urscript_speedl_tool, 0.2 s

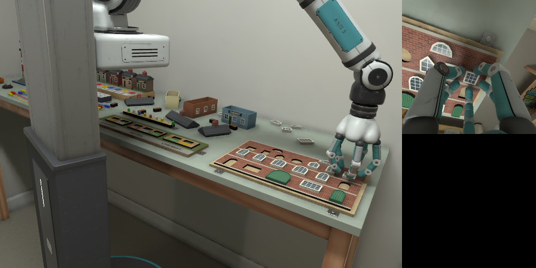R 415 357 755, 0 100 0, 33 0 -94, 40, tips 0 -27 147, 26 -8 147, 17 24 147, -16 22 147, -27 -9 147. Base. Camera 1244, 2 35 94, 100 -6 0

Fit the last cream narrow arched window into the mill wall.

speedl(in_tool([0.011, -0.111, -0.066, 0.00, 0.00, -0.22]), a=5)
rq_move(183)
set_thumb([0.000, -0.018, 0.000])
set_index([0.014, -0.004, 0.000])
set_middle([0.005, 0.009, -0.003])
set_ring([-0.012, 0.016, 0.001])
set_little([-0.010, -0.003, 0.000])
set_base([0.000, 0.000, 0.00])
